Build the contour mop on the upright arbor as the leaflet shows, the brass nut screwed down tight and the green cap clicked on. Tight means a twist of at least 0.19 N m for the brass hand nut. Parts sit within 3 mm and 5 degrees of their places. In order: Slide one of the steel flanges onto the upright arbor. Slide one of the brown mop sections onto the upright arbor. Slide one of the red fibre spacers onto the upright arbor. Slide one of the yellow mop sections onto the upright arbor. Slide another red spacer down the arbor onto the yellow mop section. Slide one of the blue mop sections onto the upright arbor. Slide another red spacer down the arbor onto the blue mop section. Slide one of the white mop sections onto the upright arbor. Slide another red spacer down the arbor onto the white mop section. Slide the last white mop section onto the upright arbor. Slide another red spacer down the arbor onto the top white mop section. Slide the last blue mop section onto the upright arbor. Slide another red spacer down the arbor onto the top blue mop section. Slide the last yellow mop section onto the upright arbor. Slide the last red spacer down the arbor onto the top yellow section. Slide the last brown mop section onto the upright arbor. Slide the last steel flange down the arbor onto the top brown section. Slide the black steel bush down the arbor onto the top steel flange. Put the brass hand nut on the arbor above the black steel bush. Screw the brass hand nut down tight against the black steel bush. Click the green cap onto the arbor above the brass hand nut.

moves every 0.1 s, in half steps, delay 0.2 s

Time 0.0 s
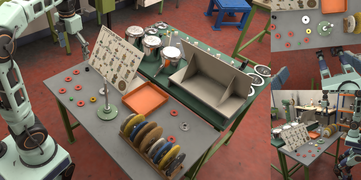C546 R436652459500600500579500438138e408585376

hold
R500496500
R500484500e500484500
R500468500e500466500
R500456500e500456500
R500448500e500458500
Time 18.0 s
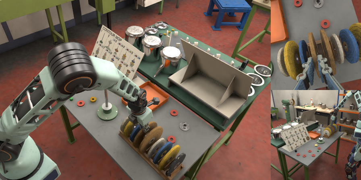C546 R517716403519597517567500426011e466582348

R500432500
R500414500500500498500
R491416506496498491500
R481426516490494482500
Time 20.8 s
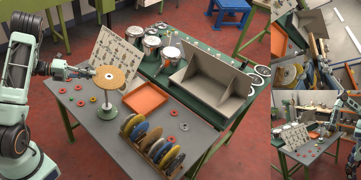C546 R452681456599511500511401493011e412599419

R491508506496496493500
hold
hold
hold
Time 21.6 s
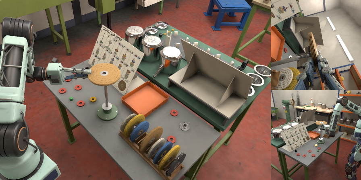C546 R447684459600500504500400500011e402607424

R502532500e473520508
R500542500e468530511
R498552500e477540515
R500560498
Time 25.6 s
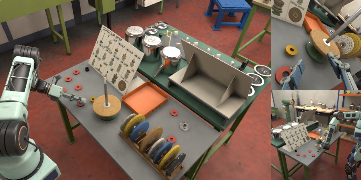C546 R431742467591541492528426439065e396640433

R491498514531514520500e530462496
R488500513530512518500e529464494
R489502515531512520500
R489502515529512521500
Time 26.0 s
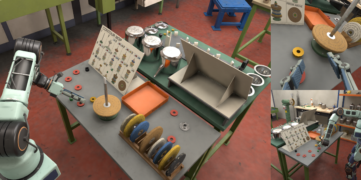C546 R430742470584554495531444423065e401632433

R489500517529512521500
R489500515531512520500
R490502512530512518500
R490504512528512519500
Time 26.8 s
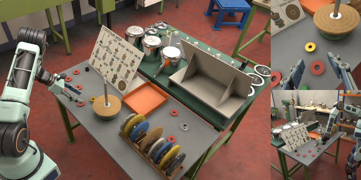C546 R425743476565575511523495403065e409618429

R500502500
hold
hold
hold
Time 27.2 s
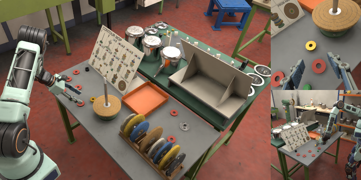C546 R425744476563577514521500402065e410617428

R502512500
R502524502
R500534502
R498536500
R500532498
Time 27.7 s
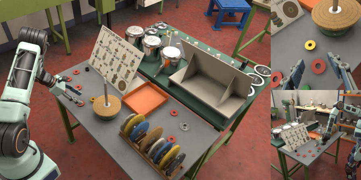C546 R425747476563577513521500402065e409619429

R500524500e501520506
R500514500e505512503
hold
hold
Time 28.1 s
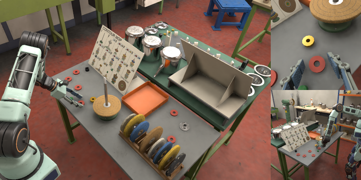C546 R425753476563577513521500402065e408625431

R500500500500500500472
hold
hold
hold
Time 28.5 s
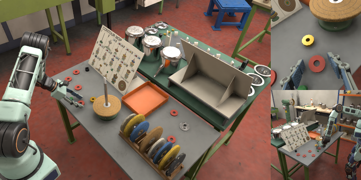C546 R425754476563577514521500402063e409625431

hold
hold
R500496500
R500476500500500500490
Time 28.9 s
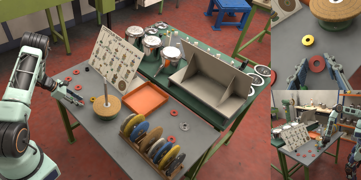C546 R425754476563577514521500402044e409625431

R502454500
R509426496
R521406492
R530398488e530418459
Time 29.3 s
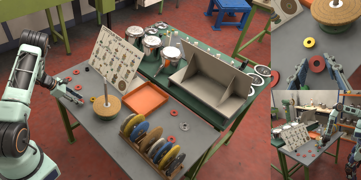C546 R425751476563577514522500402044e409621430

R538398486e533420454
R543398483e530420447
R545398482e525424442
R545400480500502498500e522428438
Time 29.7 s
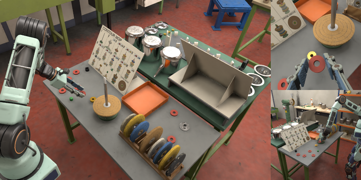C546 R431728474562577514522500402044e415602421

R547400482
R547402482
R549402480
R553404479
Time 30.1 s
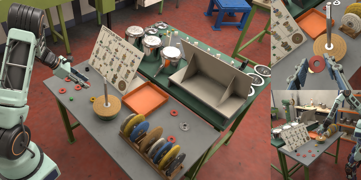C546 R441705469563577514522501402044e420586407

R559410478
R567432476
R575454476
R565482478
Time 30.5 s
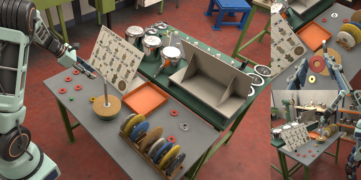C546 R452684465563577514521500402044e422573390

R544502485
R523504493
hold
hold
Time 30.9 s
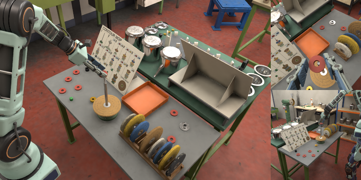C546 R466679460563577514521500402044e424570383

R500500500
R500504500
R500516498
R500528498e513510514
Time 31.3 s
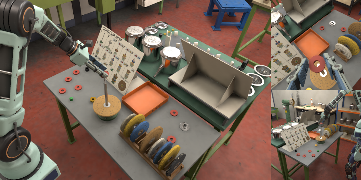C546 R467679460563577514521500402044e424570383

R500536500
R502540500
R498544500
R498546500
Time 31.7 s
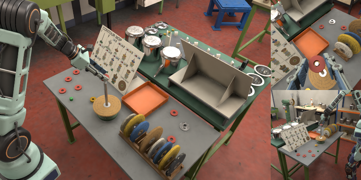C546 R467685460563576513521500402044e426572386

R500550500
R500556500
R500566498
R498572500
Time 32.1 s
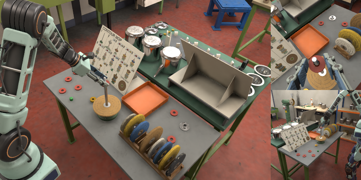C546 R467696460563576513521500402044e428576392

R498576500
R500576498
R498576498e519548541
R498578498e519552541
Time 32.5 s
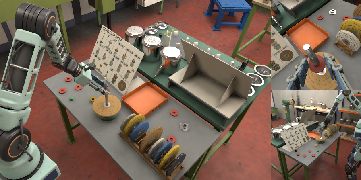C546 R467710460564576513521500402044e430584402

R498576498
R498570498
R500554498
R498538498
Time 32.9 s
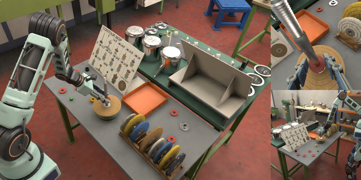C546 R467729460564576514521500402044e433595412

R498520498
hold
hold
R498500498498500502517
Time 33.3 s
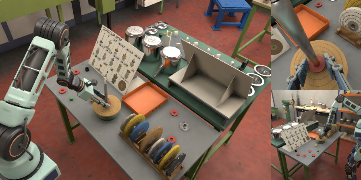C546 R467736460564576514521500402044e433602416

hold
hold
hold
hold
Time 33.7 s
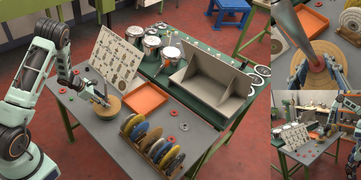C546 R467736460563576514521500402044e434602416

hold
R500496500
R487486499
R474474493
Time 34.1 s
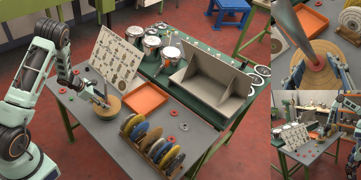C546 R467736460563577513521500402061e434602416

R464464483497496505500
R462460473494490509464
R477458450491484514500
R496458429485480517500
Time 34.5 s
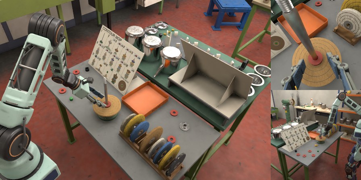C546 R460730457561578514524499403061e431597413

R527460423484480520500
R553464432486482519500
R573468440487484517500
R581470446489484517500
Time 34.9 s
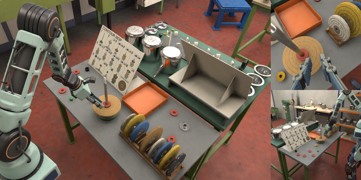C546 R462721443548587514538494408025e434583398

R582472450489484515500
R586474452491484514500e548486427
R584482452495482513500e557496423
R585486448497480513500e562504416
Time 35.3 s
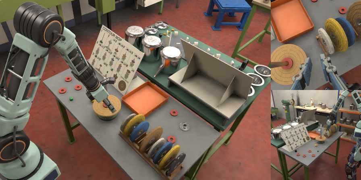C546 R477715432537592512548492413025e441575381

R580492451500480512500
R572498454502482512500
R552508467502484510500
R529512484503488505500
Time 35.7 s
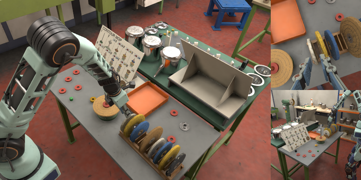C546 R495712422526596514560495420025e454575364

R511508496
R502502500500498500500
hold
hold
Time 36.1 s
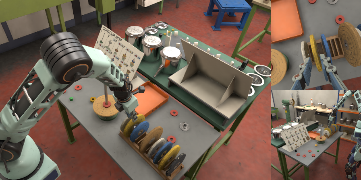C546 R503713417519597518567500426025e462579354

R502514500
R503528504
R505532505
R507528505
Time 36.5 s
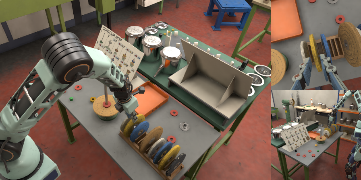C546 R503715417519597517567500426025e463580355

R504518501
R500506502
hold
hold
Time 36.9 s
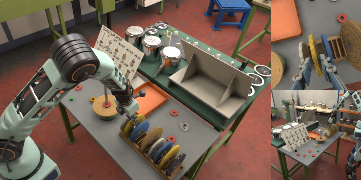C546 R504721418519597517567500426025e466583359

hold
R500500500500500500475
hold
hold
hold
